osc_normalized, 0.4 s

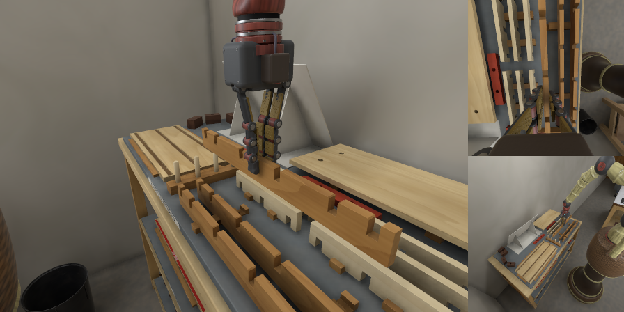R 561 85 153, 2 0 -100, -96 -29 -1, 11. Base. Camera 432 -278 321, 21 90 -38, 97 -24 -3

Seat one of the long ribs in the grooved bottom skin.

[-0.085, 0.605, 0.002, 0.003, -0.023, -0.003, 0.99, 0.000, 0.000, 0.000]
